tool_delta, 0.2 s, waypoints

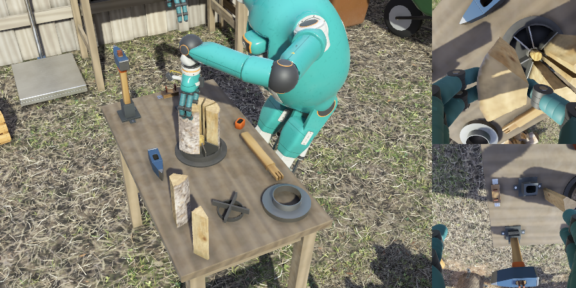R -157 766 1738, 0 100 -1, 40 -1 -91, 126, tips 0 -75 146, 12 74 147, -12 74 147. L -89 925 1306, -4 100 -2, 33 3 94, 42, tips 0 29 145, 12 -31 146, -12 -30 146. Base. Camera 1879, 0 63 77, 100 1 0

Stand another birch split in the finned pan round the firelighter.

R500500500 L498514507501499501485t500465484i500530490m500529490 B500500500
